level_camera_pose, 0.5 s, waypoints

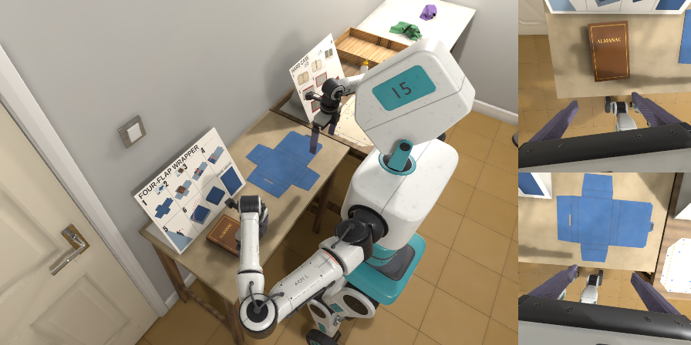R 257 995 986, 0 100 0, 64 0 77, 128. L -17 1071 562, 4 100 6, 48 -7 87, 128. Base. Camera 1207, 0 77 64, 100 0 0
R564749497500600500564500577128 L496768390504600506548493587128 B500500500

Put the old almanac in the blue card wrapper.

L496768390505600506548492588128 B607498472
